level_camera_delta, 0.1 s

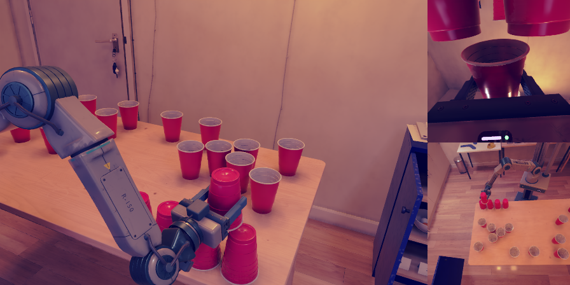R 39 426 628, 59 -14 79, -80 0 60, 73. Base. Camera 620, 1 43 90, 100 -3 0

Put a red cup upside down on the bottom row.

R500512500500500500499 B500500500
